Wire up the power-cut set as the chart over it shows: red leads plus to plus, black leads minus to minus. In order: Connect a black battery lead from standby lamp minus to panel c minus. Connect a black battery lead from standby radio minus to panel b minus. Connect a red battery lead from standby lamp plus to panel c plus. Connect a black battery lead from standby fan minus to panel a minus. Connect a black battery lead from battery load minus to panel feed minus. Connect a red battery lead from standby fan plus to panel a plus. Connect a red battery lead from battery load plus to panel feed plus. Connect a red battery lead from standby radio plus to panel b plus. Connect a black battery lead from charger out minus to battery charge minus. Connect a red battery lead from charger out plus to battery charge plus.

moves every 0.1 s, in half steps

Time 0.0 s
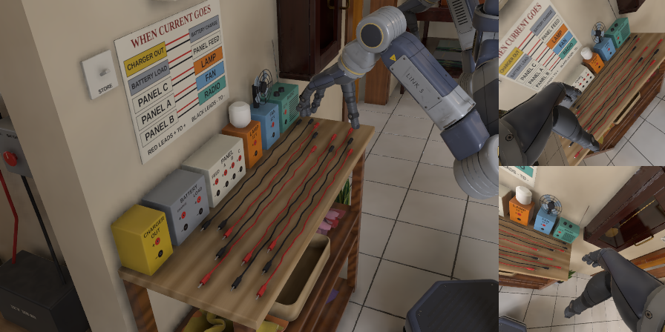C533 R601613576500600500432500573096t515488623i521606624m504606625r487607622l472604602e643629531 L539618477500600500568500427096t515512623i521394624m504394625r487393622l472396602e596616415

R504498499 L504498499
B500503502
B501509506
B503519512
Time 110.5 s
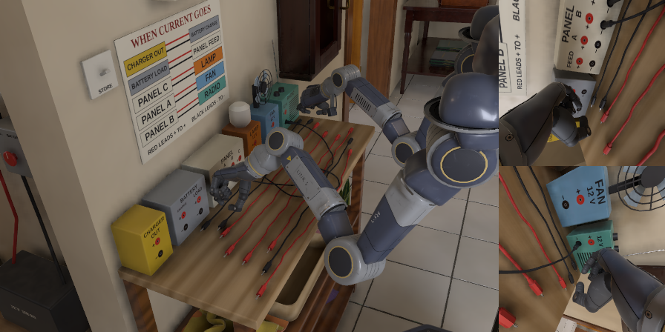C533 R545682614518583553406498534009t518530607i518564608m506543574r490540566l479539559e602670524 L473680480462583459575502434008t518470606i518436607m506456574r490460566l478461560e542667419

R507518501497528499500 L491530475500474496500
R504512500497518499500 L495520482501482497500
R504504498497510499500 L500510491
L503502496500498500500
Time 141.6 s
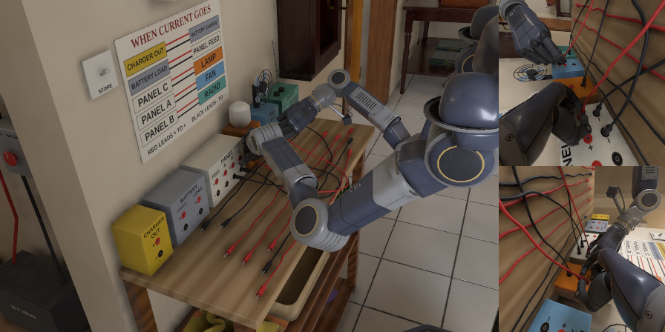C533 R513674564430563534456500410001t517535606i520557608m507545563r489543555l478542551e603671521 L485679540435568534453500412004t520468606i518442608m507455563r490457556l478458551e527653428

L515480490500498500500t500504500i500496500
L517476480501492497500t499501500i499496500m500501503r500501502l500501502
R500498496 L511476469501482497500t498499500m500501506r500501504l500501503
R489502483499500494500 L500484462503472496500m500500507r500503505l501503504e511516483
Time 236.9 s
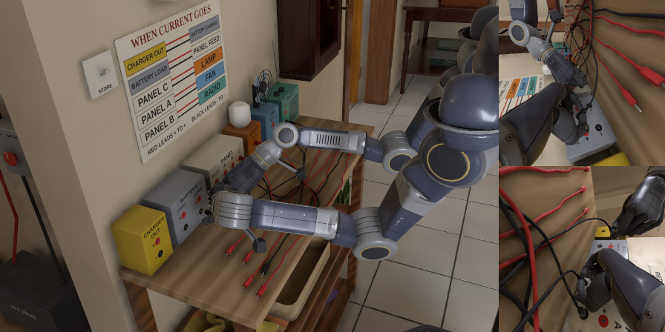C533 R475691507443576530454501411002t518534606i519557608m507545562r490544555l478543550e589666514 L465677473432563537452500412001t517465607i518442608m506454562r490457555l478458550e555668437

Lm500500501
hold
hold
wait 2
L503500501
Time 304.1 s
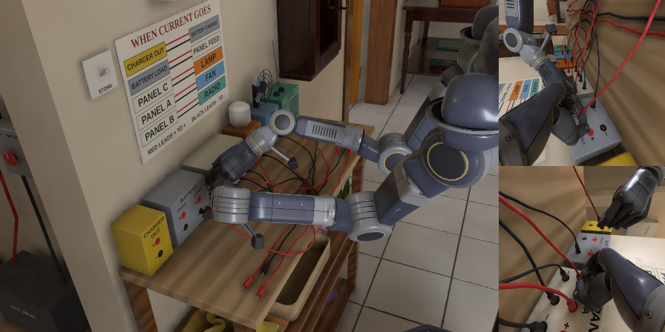C533 R468678511434567534454500411001t520534607i519556606m506545563r490543556l478542551e584663508 L466674473433563539449500414001t518465607i519442608m506455562r489456555l478458550e553663446

hold
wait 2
R497502504t500511494i502490495
R499502503t500500499i500499500
R501500502t500498500i500501500
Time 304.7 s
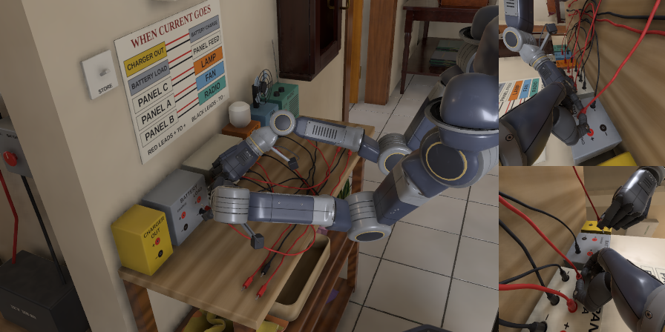C533 R468678510434567535454500411002t520534607i519556607m506545563r490543556l478542551e584664508 L465674473433563539449500414001t518465607i519442608m506455562r489456555l478458550e553663446

R504496500t500497501i499503500
R512488496t500496501i499505500
R519480492500502500500t500497500i500505500m500499502r500499501l500499501
R538476500497508499500t499499499i500504500m500499506r500500503l500500503
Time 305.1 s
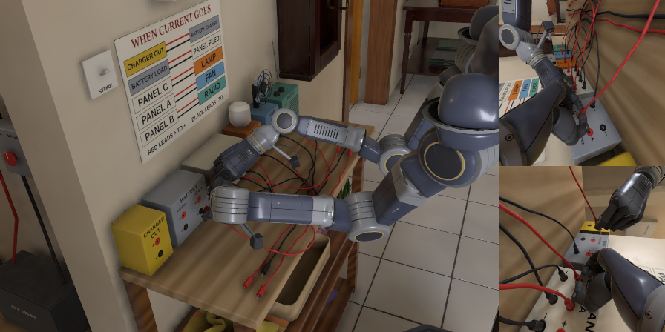C533 R470676510434567535453500412008t520530607i518561607m506545563r490543556l478542551e585665507 L465674473433563539449500414001t518465607i519442608m506455562r489456555l478458550e553663446

R557476513497514499500t498500499i499502501r500499504l500499504 L504498503e499494507
R575486531495524498500i499501501m500500506r500498507l501498506 L508502519498500496500e502492512
R587494545494534497500m500500506 L513506538495500491500
R592498551494538497500i500501500r500499504l501500502 L514512556492498484500
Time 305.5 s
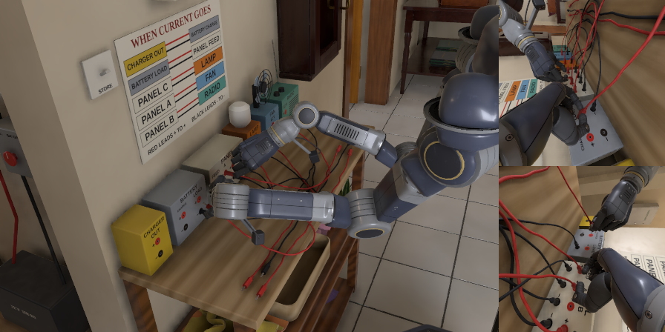C533 R485673516442569543439498421008t518530606i518563608m506544571r490541563l478540557e596671506 L466675477435566538449500414001t518465607i519442608m506455562r489456555l478458550e554662448

R590498552494538497500m500500502r500500502l500500502 L510516562489498483500
R590498552494536497500m500500502r500500502 L500518547491500487500t501490495i502511493
R591498554494536497500 L488516524494500489500t502488494i503513492
R591498554494538497500l501499501 L485512510496500493500t502485492i503514490r500501500
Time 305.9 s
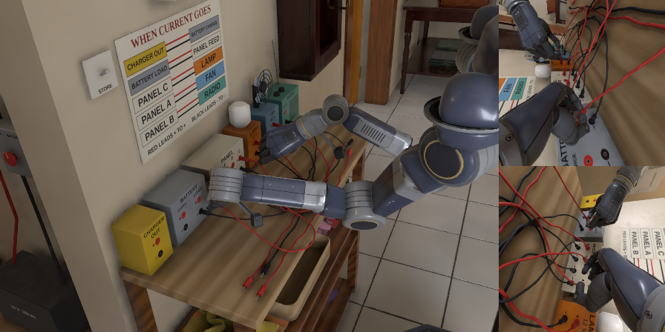C533 R505673528456573553420495441009t518530606i518564608m506544574r490541566l478540559e610676504 L466680487443575533450500413001t518465607i518443608m506455562r489456555l478458550e552659451

R590498552494538497500 L491508505497500495500t501489495i502510493
R591498554494538497500 L496504502t501490495i502509494
R591498554493538495500
R591498554493538495500
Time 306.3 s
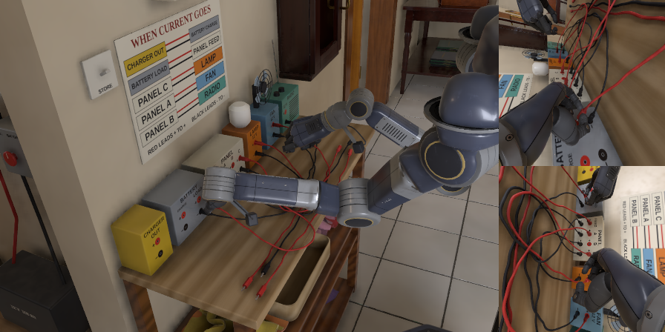C533 R526673540474576559406495465009t518530606i518564608m506544574r490541566l479539560e622678503 L465681488445577532450500413002t519466607i518443608m506455562r490457556l478458550e550658451

R591500554494538497500
R591500554494538497500
R591500554494536497500
R587504554494536497500
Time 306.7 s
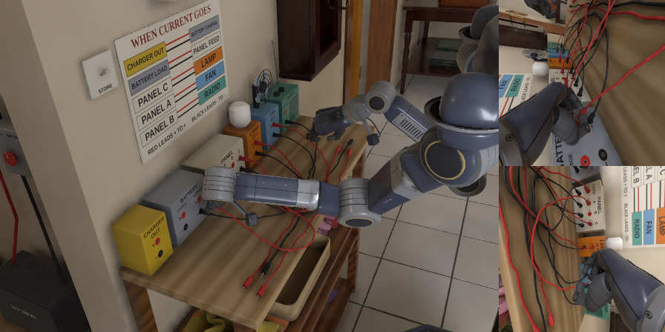C533 R546673552492580560400496493009t518530606i518564608m506544574r490541566l479539560e631678501 L465681488445577532450500413002t519466607i518443608m506455562r490457556l478458550e550658451

R582514549493538495500
R575536544493538495500
R563552539494536497500
R547552530496528497500
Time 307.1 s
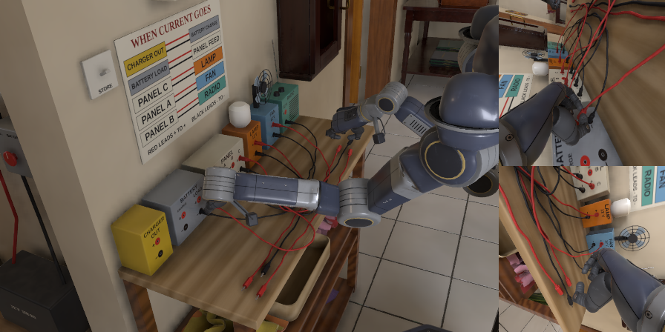C533 R563680562511583554402499521009t518530606i518564608m506544574r490541566l479539560e640677498 L465681488445577532450500413002t519466607i518443608m506455562r490457556l478458550e550658451

R530540518497518499500
R515522508499510498500
hold
R501500497500500500500
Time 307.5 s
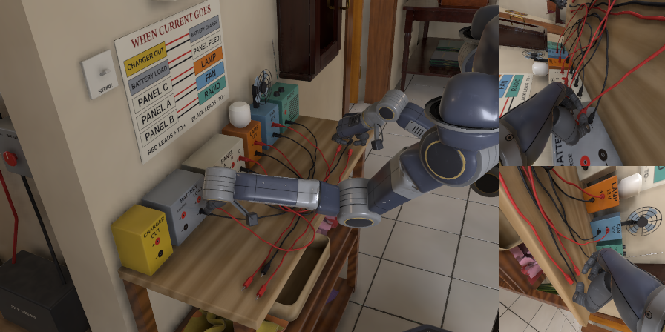C533 R567686565516584552405500530009t518530606i518564608m506544574r490541566l479539560e643676497 L465681488445577532450500413002t519466607i518443608m506455562r490457556l478458550e550658451

R501498497
hold
hold
hold
L496494500496500493500
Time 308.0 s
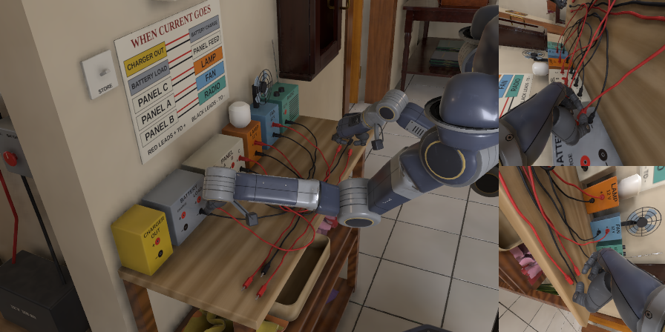C533 R567686564516584552404500529009t518530606i518564608m506544574r490541566l479539560e643676497 L465681488445577532450500413002t519466607i518443608m506455562r490457556l478458550e550658451

L488490502493498488500
L488494504494498492500
L494500505
L497502506500500500500
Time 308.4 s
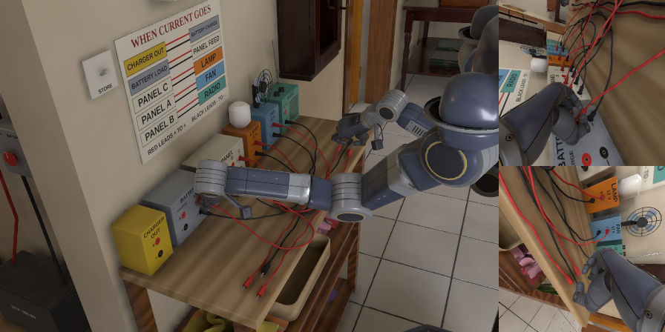C533 R567686564516584552404500529009t518530606i518564608m506544574r490541566l479539560e643676497 L463680489449581528451499413002t519466607i518443608m506455562r490457556l478458550e545655452

L497500506
L497500504t500490494i502509495
L498498501
L500496500502500504500
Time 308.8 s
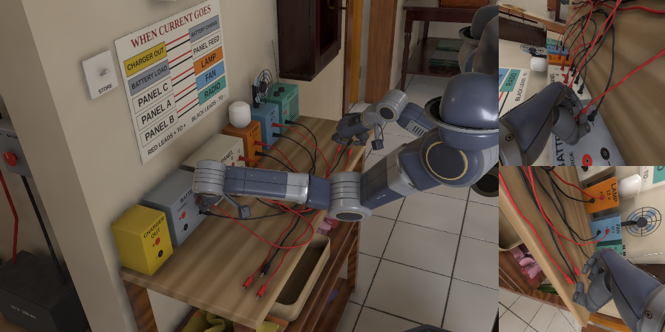C533 R567686564516584552404500529009t518530606i518564608m506544574r490541566l479539560e643676497 L462681490449581529451500413002t519466607i519443608m506455562r490457556l478458550e545654452

L500492500503500505500t499489494
L498490501504500507500t500486493i502512493
L497492499504500507500t500484491i502513491
L497494499t500482489i503515490e499496507
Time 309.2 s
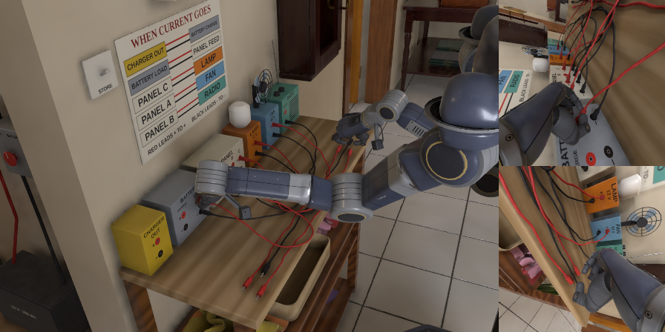C533 R567686564516584552404500529009t518530606i518564608m506544574r490541566l479539560e643676497 L461679490446578530451500413001t519465607i519443608m506455562r490457556l478458550e546655452

Lt501481488i504517489
L498496501t501479486i504518487
Li504518487
hold
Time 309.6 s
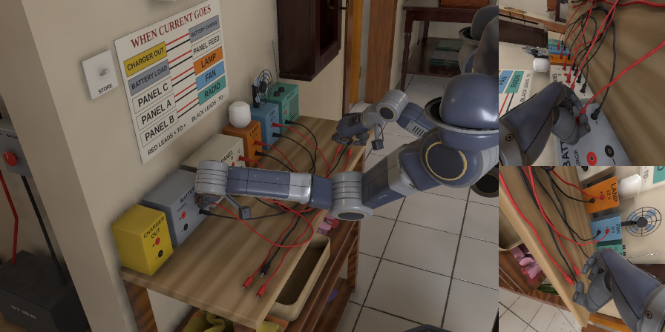C533 R567686564516584552404500529009t518530606i518564608m506544574r490541566l479539560e643677497 L461679490445578531451500413001t519465607i518443608m506455562r490457556l478458550e546655453

hold
L498498501506500508500
L496498502511500517500
L495498503511500521500
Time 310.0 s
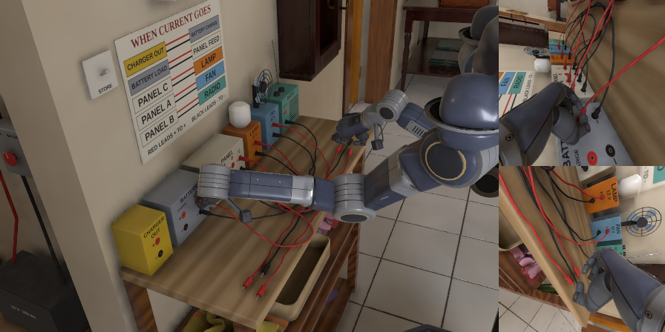C533 R567686564516584552404500529009t518530606i518564608m506544574r490541566l479539560e643677497 L461679490441574534451500413001t519465607i519443608m506455562r490457556l478458550e548656452

L493496504510500519500
L488494504507500514500
L485496506
L484498508
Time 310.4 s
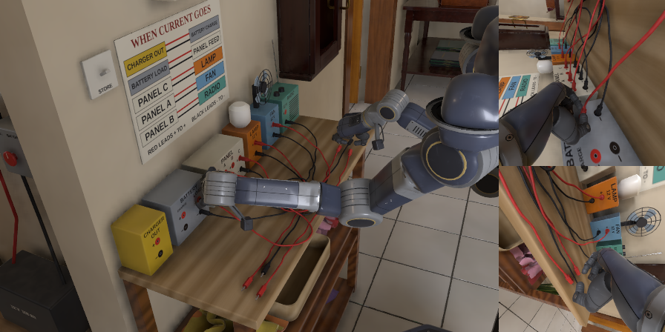C533 R567685564516584552404500529009t518530606i518564608m506544574r490541566l479539560e643677497 L459678491435566537450500413001t519465607i519443607m506455562r490457556l478458550e550658451

L484500508
L488500506
L487498505
hold
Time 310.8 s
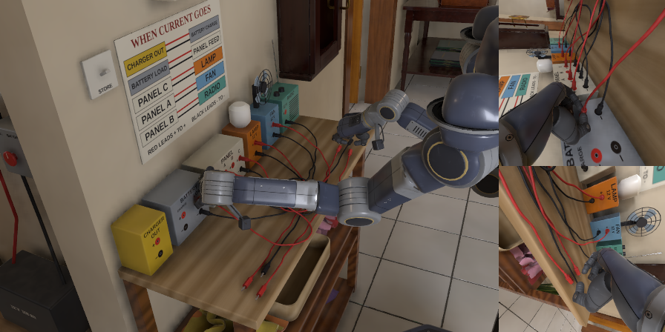C533 R567685564516584552404500529009t518530606i518564608m506544574r490541566l479539560e643677497 L458678491435566537450500413001t520465606i519443607m506455562r490457556l478458550e549658451

hold
L493500504
L495500503
L496500502
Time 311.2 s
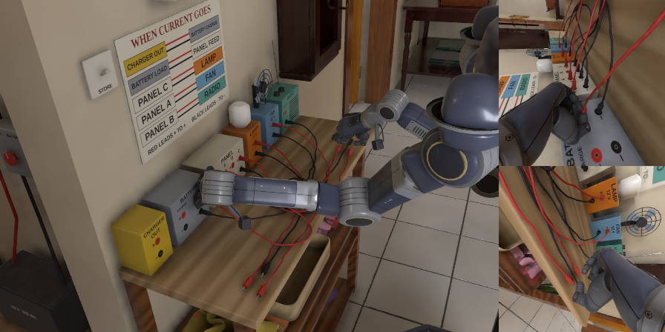C533 R567686564516584552404500529009t518530606i518564608m506544574r490541566l479539560e643677497 L458678491434566537451500413001t520465606i519443607m506455562r490457556l478458550e549658451

hold
hold
L491500505
L488500507
L486500507
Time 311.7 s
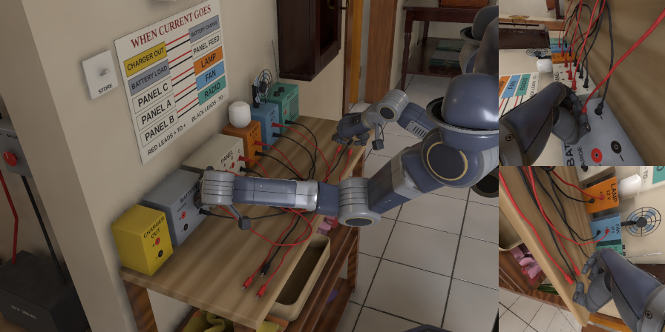C533 R567685564516584552404500529009t518530606i518564608m506544574r490541566l479539560e643677497 L458678491435566537450500413001t520465606i519443607m506455562r490457556l478458550e549658451

L484500508
hold
hold
L489502506
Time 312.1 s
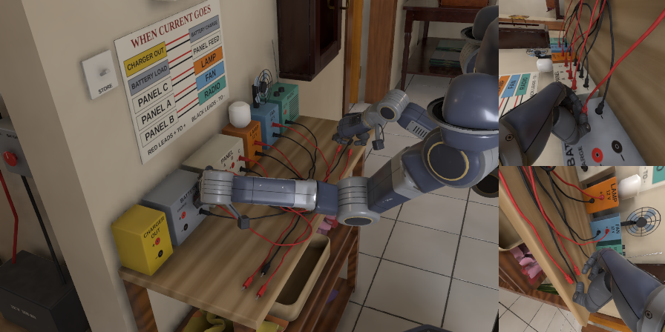C533 R567685564516584552404500529009t518530606i518564608m506544574r490541566l479539560e643677497 L458678492435566537450500413001t520465606i519443607m506455562r490457556l478458550e548657451

L493502504
L495502503
hold
hold
L491502505
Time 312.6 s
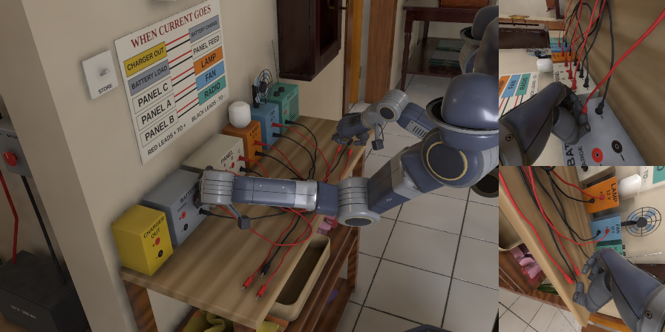C533 R567686564516584552404500529009t518530606i518564608m506544574r490541566l479539560e643677497 L458678492434566537451500413001t520465606i519443607m506455562r490457556l478458550e549658451

L488502507
L484502508
L482500509
hold
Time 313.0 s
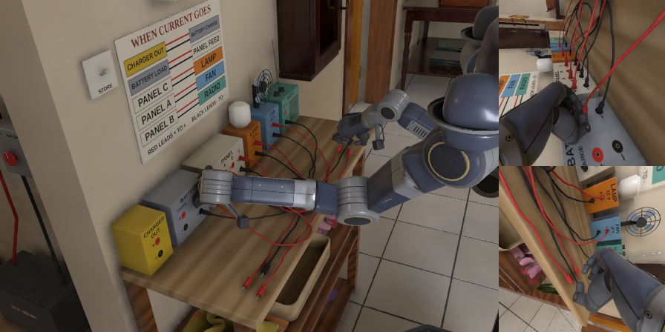C533 R567685564516584552404500529009t518530606i518564608m506544574r490541566l479539560e643677497 L457678492435566537450500413001t520465606i519443607m506455562r490457556l478458550e548657451

hold
L491504505
L495504503
hold
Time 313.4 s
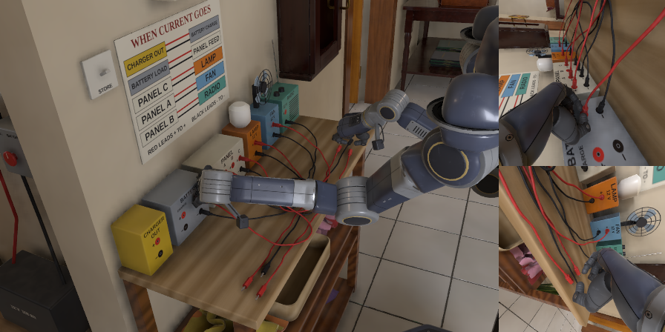C533 R567685564516584552404500529009t518530606i518564608m506544574r490541566l479539560e643677497 L457678492434566537451500413001t519465606i519443607m506455562r490457556l478458550e548657451

hold
hold
R497500499 L496502502t500489494i502510495
R496500500 Lt501500500i500501500
R493500499500502500500 L500500500t500502500i500499500
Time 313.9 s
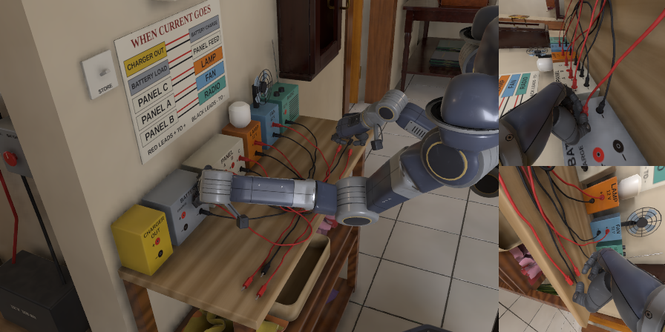C533 R567686564516584552405500530009t518530606i518564608m506544574r490541566l479539560e642677497 L457678492434566537451500413001t520465606i519443607m506455562r490457556l478458550e548657451

R493498499 L504496498t500503500i500497500
R495498498500502500500 L511488494t500505502i500495500
R496498497 L517480489t500503500e508498507
R495498496500502500500 L526476480501492497500t499501500i499497501m500501504r500501504l500502503
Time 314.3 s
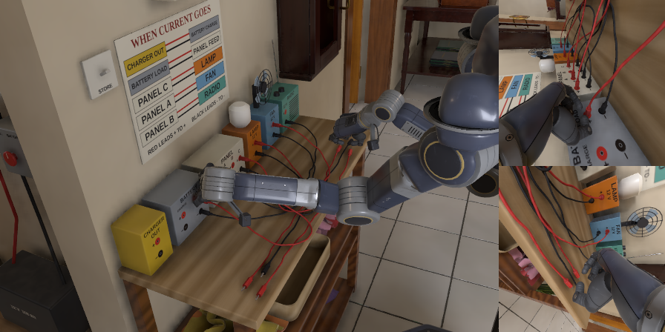C533 R565686564517584552405500531009t518530606i518564608m506544574r490541566l479539560e641677498 L459675491434566537451500413007t520469607i519439607m506455562r490457556l478458550e550658452

R494500497500502500500 L530476471502484495500t498500499i499498501m500502507l500501503
R495500498500502500500 L531486464502474495500m500501508r500502507l501502506
R495498498500502500500 L530494457502466495500i500499500m500500507r500501504l501501503
R493498499500502500500 L530500455501464493500m500500505l501502503
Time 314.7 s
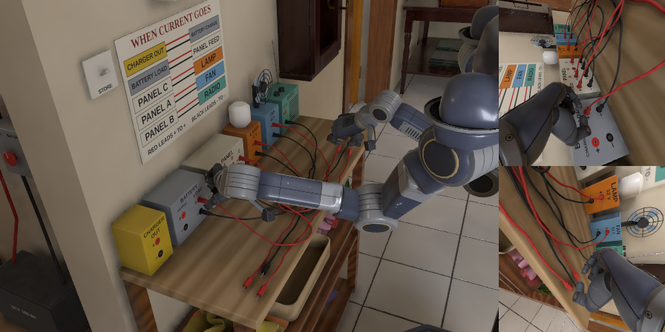C533 R563686564518584551406500533009t518530606i518564608m506544574r490541566l479539560e639677499 L466672482431568523471503404007t518469606i518437608m506457572r490459562l478460556e559662451

R492500497501502502500 L528500454501464493500m500500502r500500502l501501503
R494500497501502502500 L526498455501462493500m500500502e551520489
R495498498500502500500 L528498454503462492500r500500502e550516487
R493498499500502500500 L529498456503464492500r500500502l500500501e548516484
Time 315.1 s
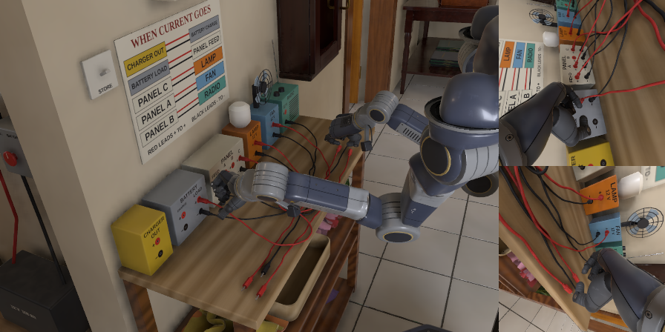C533 R562685564519584551406500534009t518530606i518564608m506544574r490541566l479539560e638677499 L472672472431572505499505400007t518469606i518437608m506457574r490459565l479461559e570667448

R493500499500502500500 L529498456501464493500e544516481
R495500498500502500500 L526500455501462493500e543514482
R495498498500502500500 L526498455502462495500l500499501e540510481
R494498497500502500500 L528498454501464493500e536508483
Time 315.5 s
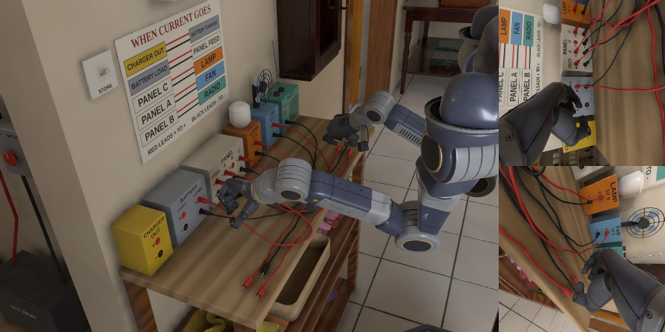C533 R560686564520584551407500536009t518530606i518564608m506544574r490541566l479539560e636678500 L477672461436576487527506404007t518469606i518437608m506457574r490459566l479461560e580670443

R494498497500502500500 L528500454501464493500e532506488
R492500497500502500500 L524502456501462493500
R493500499500502500500 L525504457503462492500
R495498498500502500500 L524510460503464492500
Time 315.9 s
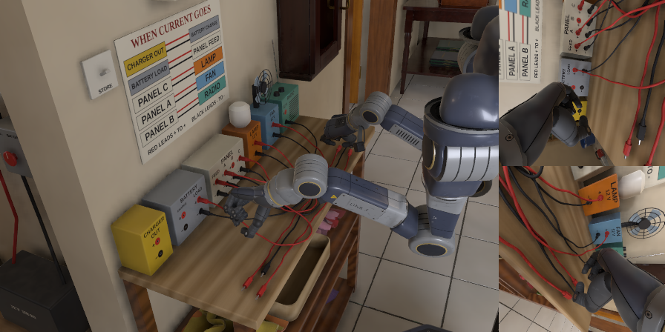C533 R558686564521584550407500537009t518530606i518564608m506544574r490541566l479539560e634678500 L483673451446579471553505415007t518469606i518437608m506457574r490459566l478461560e587671440

R495498498500502500500 L523516461501464493500e530494502
R494498497501502502500 L520522465501462493500
R495500498500502500500 L519528467501462493500
R495500498500502500500 L518536470501464493500
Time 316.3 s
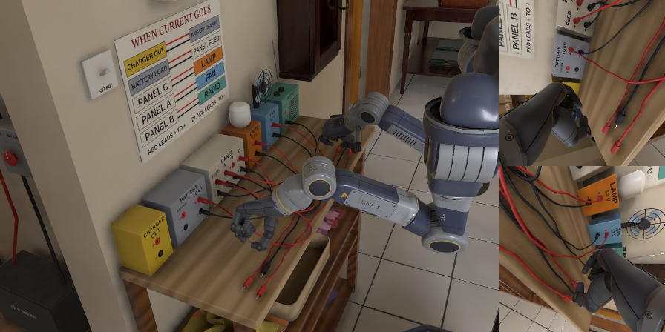C533 R557686563521584550408500539009t518530606i518564608m506544574r490541566l479539560e632678501 L488679443460582459574503433007t518469606i518437608m506457574r490459566l478461560e593670441

R493498499500502500500 L515538472501464493500
R495498498500502500500 L511532478501472493500
R497498499 L509522486500482496500
L505512493499490498500
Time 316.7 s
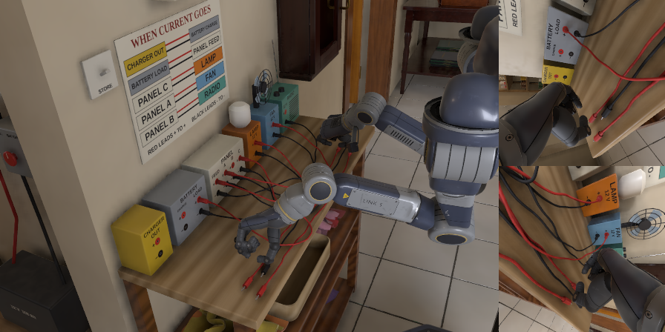C533 R555686563522584550408500540009t518530606i518564608m506544574r490541566l479539560e630678501 L490685439472584453586500448007t518469606i518437608m506457574r490459566l478461560e597668444

L503504496500496500500
hold
L502498499
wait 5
L501500497
L498500496
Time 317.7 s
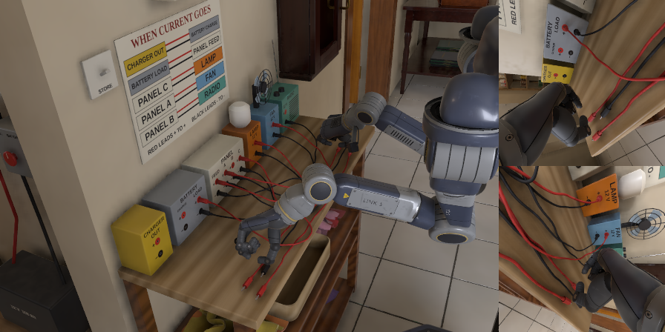C533 R556686563522584550408500540009t518530606i518564608m506544574r490541566l479539560e630678501 L490686439472584453586500449007t518469606i518437608m506457574r490459566l478461560e598667444

hold
hold
hold
R504514503 L501508497
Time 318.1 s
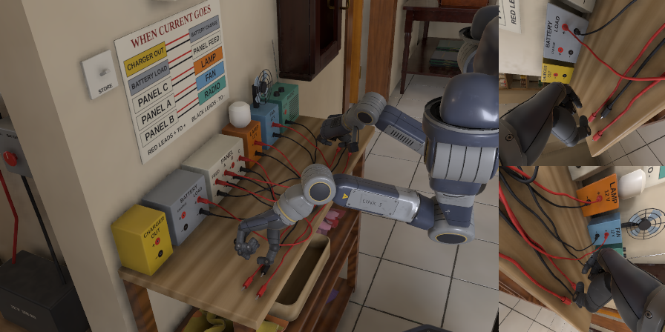C533 R556686563522584550408500540009t518530606i518564608m506544574r490541566l479539560e630678501 L490686439472584453586500449007t518469606i518437608m506457574r490459566l478461560e597667444

R504530507 L499520494e504500498
R506542511500502500500 L497530490500498500500e503502494
R507542512 L496536488e503504489
R508530516 L497532490
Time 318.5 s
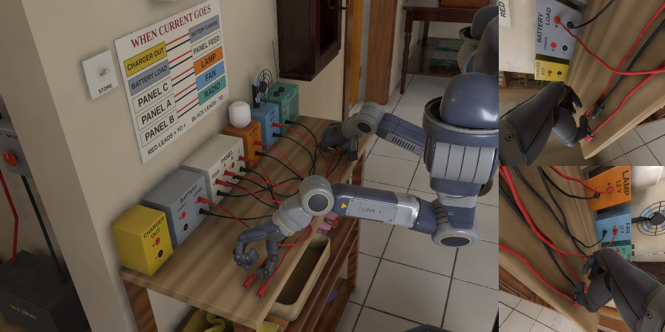C533 R557695566522584549409501540009t518530606i518564608m506544574r490541566l479539560e634678500 L489693437473584453586499450007t518469606i518437608m506457574r490459566l478461560e598668443

R509514518 L499524494
R511504521 L497514490
R513500525 L494506485
R511500526 L492502484
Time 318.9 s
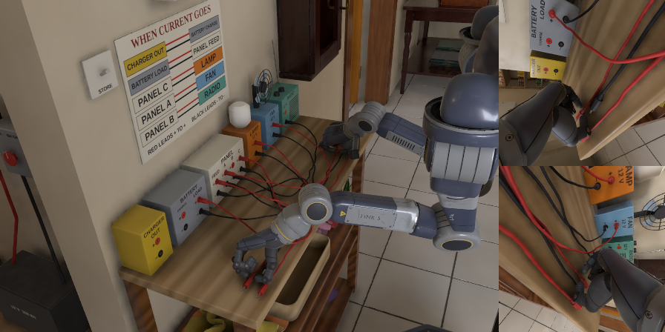C533 R559696571522584549409500540009t518530606i518564608m506544574r490541566l479539560e634678500 L488696435473584453586500450007t518469606i518437608m506457574r490459566l478461560e598669441

R505500522 L491500487
R498502517t499500501 L489502492
R488500511 L489502501
R481500508 L488502504
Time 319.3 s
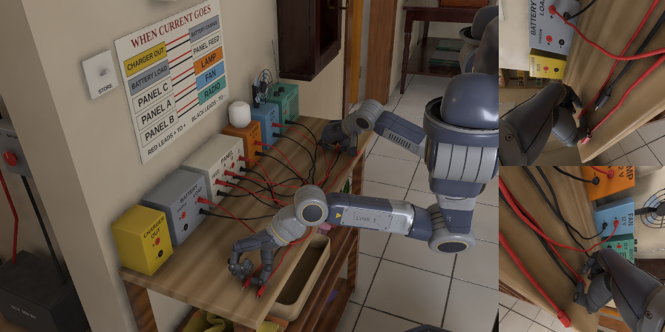C533 R557696575522584549409500540009t517530607i518564608m506544574r490541566l479539560e631678501 L485696434473584452586499450007t517469606i518437608m506457574r490459566l478461560e595670441

R481502508 L489502506t500501501
R487502505 L496502502
R494504501 L502502499
Rt502501500 L505502497
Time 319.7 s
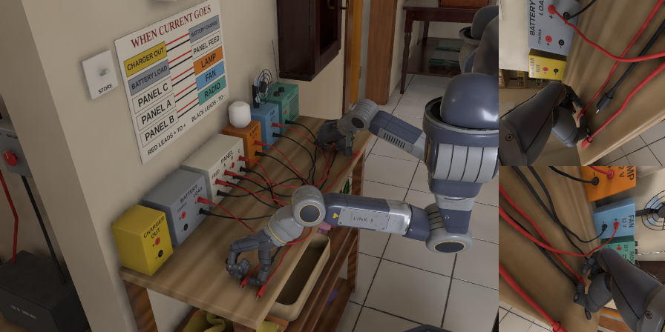C533 R555696576522584549409500540009t516530607i518564608m506544574r490541566l479539560e628678501 L485696434473584453586500450008t517470606i518437607m506457574r490459566l478461560e594670441

R501506497
hold
R501504497t503501500 Li499500501
hold
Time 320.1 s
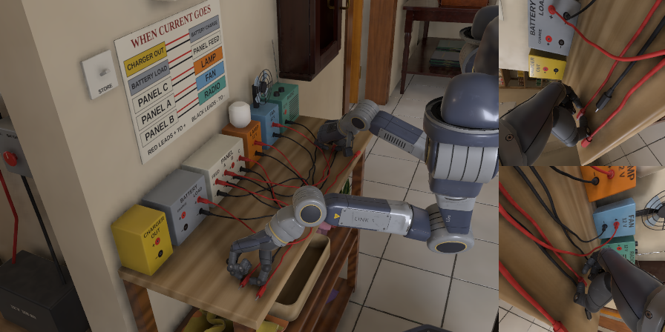C533 R555696576522584550409500540009t516530606i518564608m506544574r490541566l479539560e628678501 L485696434473584453586500450008t517470606i518437607m506457574r490459566l478461560e595670441

hold
R501504497t504501501
hold
hold
